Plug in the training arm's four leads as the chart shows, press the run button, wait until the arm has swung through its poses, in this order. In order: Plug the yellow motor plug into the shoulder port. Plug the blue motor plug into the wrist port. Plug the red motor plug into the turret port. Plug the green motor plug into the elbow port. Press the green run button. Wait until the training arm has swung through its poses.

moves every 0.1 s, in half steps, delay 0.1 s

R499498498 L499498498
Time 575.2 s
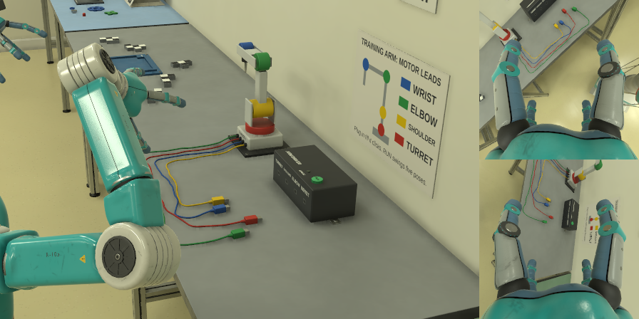C525 R456615546527557577596475485126t500427623i572500623m500572623r428500623e465638462 L370623657574567490517468407126t500573623i573500623m500427623r427500623e289645676

B502500496
B506500486
B511500470
L503498500 B517499455
R502498499 B522498443
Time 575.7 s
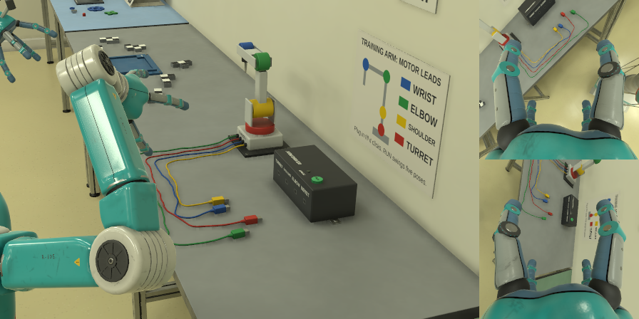C525 R459614542531557576595475480126t500427623i572500623m500572623r428500623e464638459 L378623657573567486511468406126t500573623i573500623m500427623r427500623e296645680

B526497435
L502498499 B528495432
R499498498 B529493435
R500498497 B529491445
B528489454
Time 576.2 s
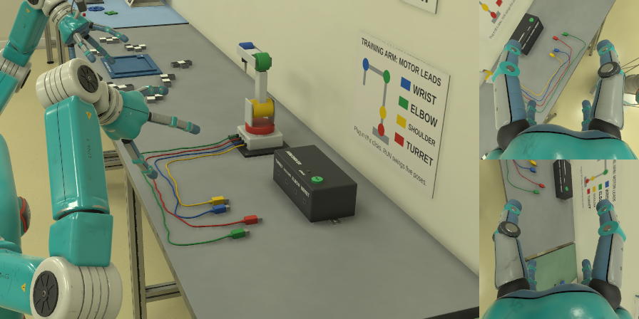C525 R467615518551557564585475454126t500427623i572500623m500572623r428500623e448638438 L423623652566567466484468406126t500573623i573500623m500427623r427500623e348645696

B525487460
B520486470
B515484482
R497496502 L494496502 B510483496
L494496502 B505482508
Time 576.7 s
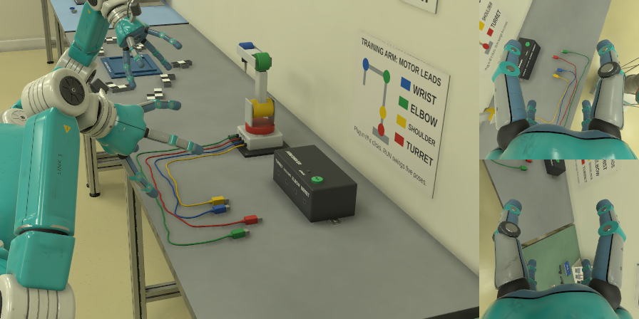C525 R470615504562557554576475439126t500427623i572500623m500572623r428500623e435638427 L451624643559567455468468411126t500573623i573500623m500427623r427500623e390645700

hold
hold
hold
hold
hold
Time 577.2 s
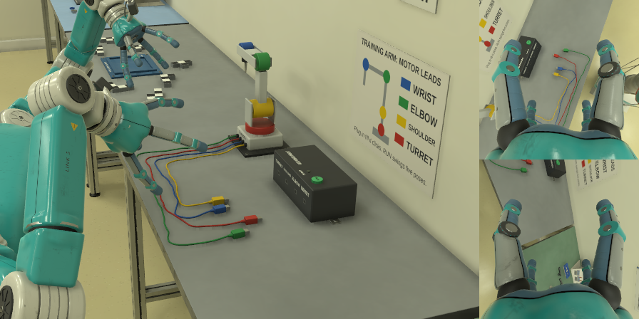C525 R471614506561557555577475441126t500427623i572500623m500572623r428500623e438638429 L449623645560567456469468410126t500573623i573500623m500427623r427500623e388645700

hold
hold
L505514496506500501500t500492500i492500500m500508500r508500500 B500500500
L511532494513500500500t500488500i488500500m500512500r512500500
L512542493514500499500t500489500i489500500m500511500r511500500
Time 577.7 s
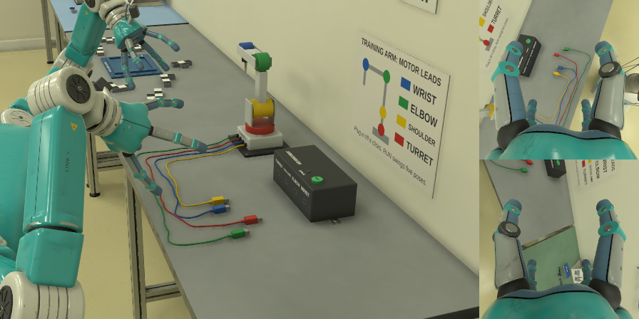C525 R471615506561557555577475441126t500427623i572500623m500572623r428500623e438638429 L450626644560568458470471409122t500568624i568500624m500432624r432500624e388646700

L518546494514500499500t500491500i489500500m500511500r511500500
L520548493516502501500t500494500i489500500m500511500r511500500
L515544494516502501500t500495500i489500500m500511500r511500500
L514544495516500501500t500495500i489500500m500511500r511500500
L515546494513500500500t500494500i489500500m500511500r511500500
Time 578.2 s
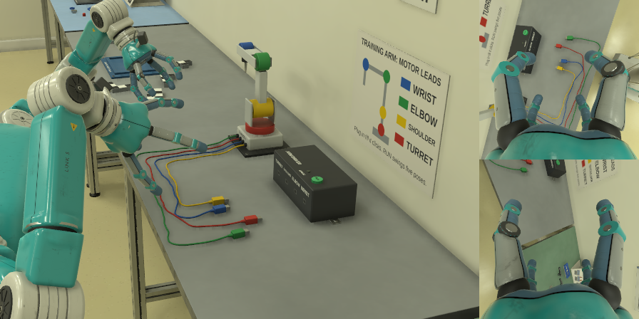C525 R471615506561557555577475441126t500427623i572500623m500572623r428500623e438638429 L455639643559574468469484406092t500555624i551500623m500449623r449500624e389649701

L518546494513500500500t500492500i489500500m500511500r511500500
L518546494514500499500t500492500i488500500m500512500r512500500
L518544494516500501500t500491500i488500500m500512500r512500500
L518546494516500501500t500491500i494500500m500506500r506500500
L518544494517500500500t500488500i494500500m500506500r506500500
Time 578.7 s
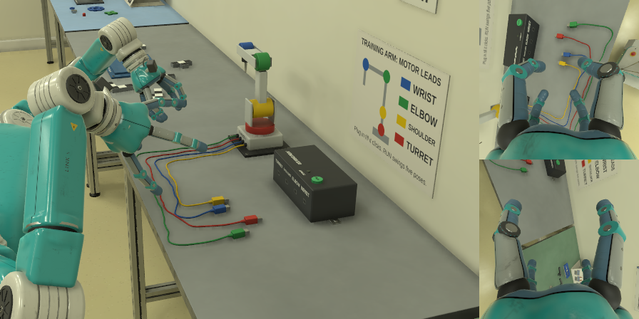C525 R471614506561557555577475441126t500427623i572500623m500572623r428500623e438638429 L460652642559578478469497405063t500543624i534500624m500466624r466500624e392652700

L518544494517500500500t500493499i498500499m500502499r502500499
L519544496516500501500t500490497i483500495m500517495r517500495
L522544496516500501500t500496500i498500500m500502500r502500500
L522544496517502500500t500493499i491500498m500509498r509500498
L522542496518502501500t500500501i506500502m500494502r494500502
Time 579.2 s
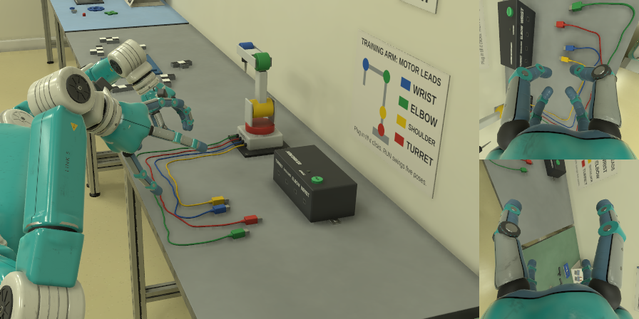C525 R471615506561557555577475441126t500427623i572500623m500572623r428500623e438638429 L466665641559580490469511406041t500530622i525500622m500476622r476500622e398655699

L522544496518500501500
L524544495517500500500
L521544494517500500500
L521544494520500500500
L521542492521500502500
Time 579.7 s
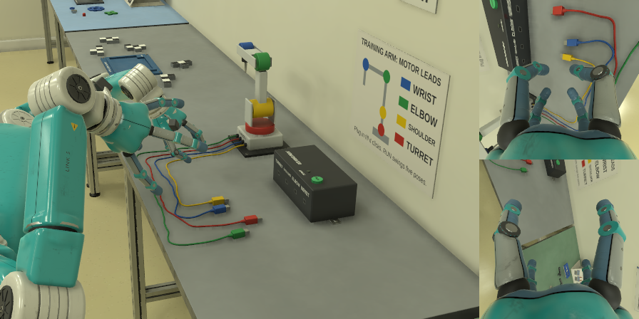C525 R471615506561557555577475441126t500427623i572500623m500572623r428500623e438638429 L472678640558581504468527409045t500530623i529500623m500471623r471500623e405660696

L520544493523500500500
L515542494520502500500
L512538493516502501500
L508524497509500498500
L504512499
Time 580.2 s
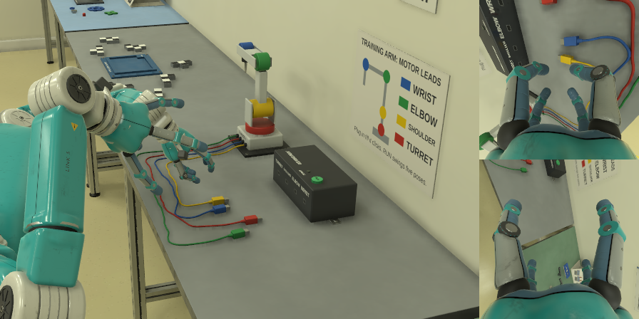C525 R471615506561557555577475441126t500427623i572500623m500572623r428500623e438638429 L477690638557580518467542415046t500530623i529500623m500471623r471500623e413665691

L501502502500500500500
hold
hold
hold
L497498500
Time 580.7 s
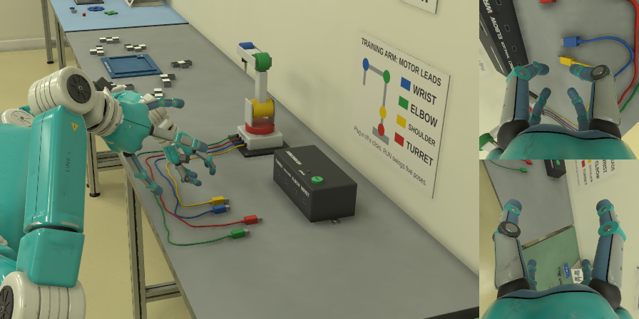C525 R471615506561557555577475441126t500427623i572500623m500572623r428500623e438638429 L478691639558580518468543416046t500530623i529500623m500471623r471500623e413666691

hold
hold
hold
hold
hold
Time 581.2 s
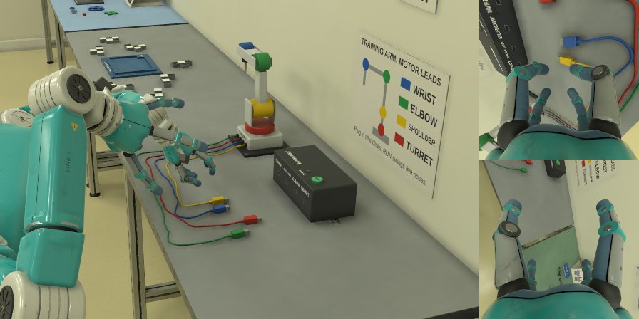C525 R471615506561557555577475441126t500427623i572500623m500572623r428500623e438638429 L478691639558580518468543415046t500530623i529500623m500471623r471500623e413666691

L497494500
hold
hold
hold
L507514502502500493500
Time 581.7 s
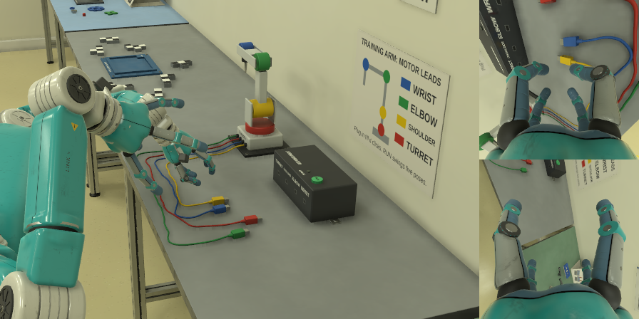C525 R471615506561557555577475441126t500427623i572500623m500572623r428500623e438638429 L478690639558580518468543415046t500530623i529500623m500471623r471500623e413666691

L515532504505498484500
L522550506508498477500
L526556508508498474500
L526550508507500482500
L525538506
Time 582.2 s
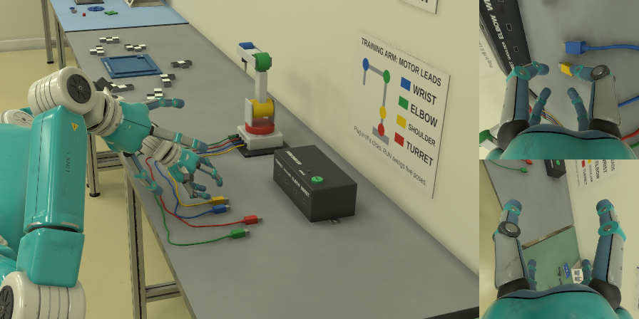C525 R471615506561557555577475441126t500427623i572500623m500572623r428500623e438638429 L483702640569568523477552418046t500530623i529500623m500471623r471500623e412673691

L519524506500500497500
L514516505t500496500i495500500m500505500r505500500
L505508504t500490500
L501502502t500493500i494500500m500506500r506500500
L500500500t500495500i494500500m500506500r506500500
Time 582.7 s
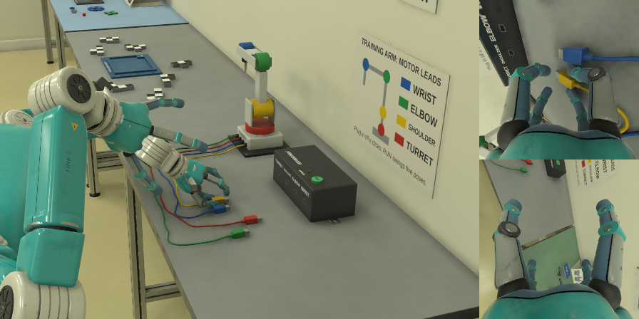C525 R471615506561557555577475441126t500427623i572500623m500572623r428500623e438638429 L488707642571567523478553418036t500524623i526500623m500474623r474500623e411677690

L500500500t500499500i498500499m500502499r502500499
L499502498t500492497i489500495m500511495r511500495
Lt500486493i480500490m500520490r520500490
Lt500483491i477500487m500523487r524500487
Lt500485492i484500491m500516491
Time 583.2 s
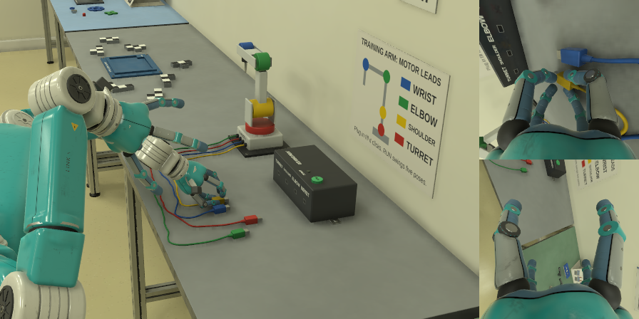C525 R471615506561557555577475441126t500427623i572500623m500572623r428500623e438638429 L488708642571567524478553418014t500518621i509500617m500491617r481500621e411677690

Lt500487494i494500497m500506497r520500490
Lt500489495i497500499m500503499r518500491
Lt500491496i498500500m500501501r516500493
Lt500492497i500500501m500499501r514500494
Lt500493497i501500501m500498501r511500495
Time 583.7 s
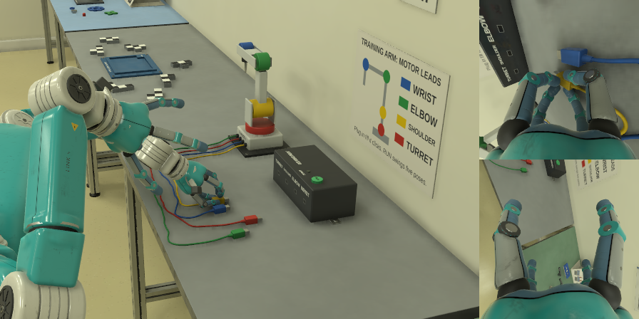C525 R471615506561557555577475441126t500427623i572500623m500572623r428500623e438638429 L488708642571567523478553418011t500518622i507500617m500493617r481500622e411677690

Lt500495498i503500502m500496502r509500497
L498496501t500493497i501500500m500499500r511500495
L504484502501500502500t500482490i486500491m500514491r525500485
L511468502504498502500t500472480i473500476m500527477r538500469
L529456506507498502500t500470477i473500474m500527475r540500464
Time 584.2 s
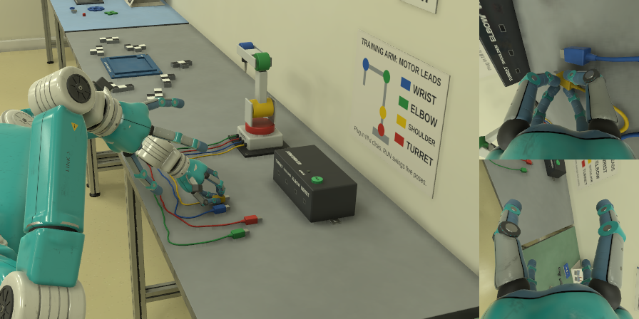C525 R471615506561557555577475441126t500427623i572500623m500572623r428500623e438638429 L489706642570567524477553418010t500517622i506500616m500493616r481500622e412677690

L548454511510498503500t500473479i476500477
L567466520511496502500t500475481i477500478m500525477
L580484523511498504500t500479485r543500462
L582494523510498503500
L580498523508498501500t500479483
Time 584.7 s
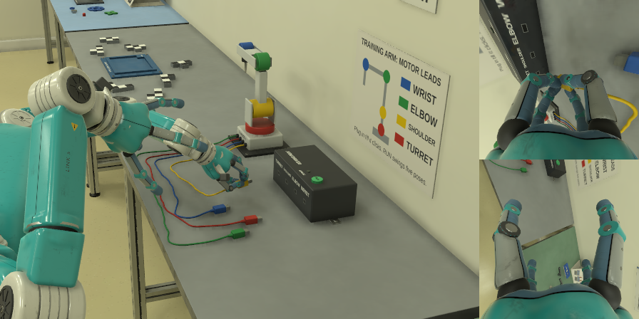C525 R471615506561557555577475441126t500427623i572500623m500572623r428500623e438638429 L505698647567567532477559423002t500510618i504500615m500494616r478500623e421671684

L564500519
L544500515
L524498509
L512498506
hold
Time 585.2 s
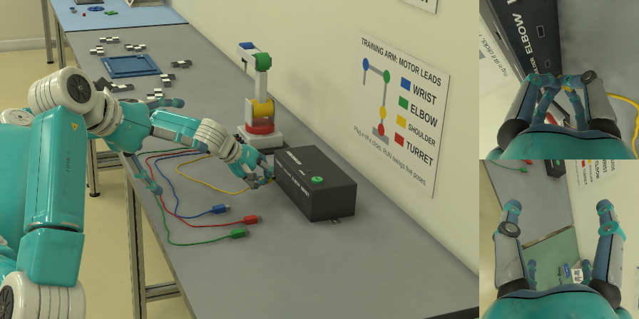C525 R471615506561557555577475441126t500427623i572500623m500572623r428500623e438638429 L519699651567566534478562424001t500509617i504500615m500494616r478500623e427671678

L500498500
hold
hold
hold
hold
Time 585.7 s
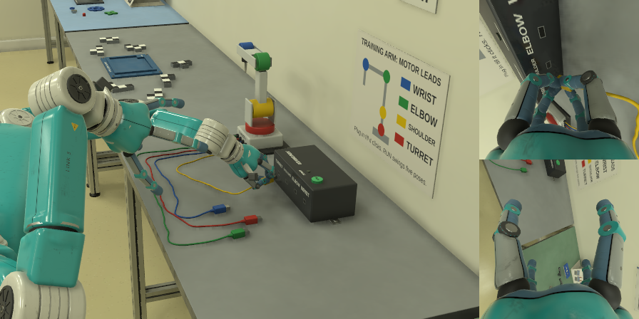C525 R471615506561557555577475441126t500427623i572500623m500572623r428500623e438638429 L519699651567566534478562424000t500508617i504500615m500494616r478500623e427671678

Lt500482486
hold
hold
hold
hold
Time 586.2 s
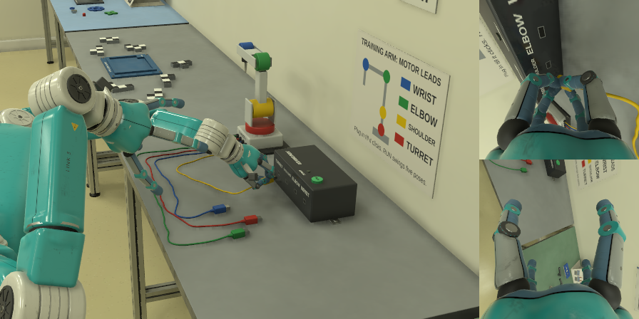C525 R471615506561557555577475441126t500427623i572500623m500572623r428500623e438638429 L519699651567566534478562424000t500508617i504500615m500494616r478500623e427671678

hold
hold
hold
L493508498
L488520497
L488528497
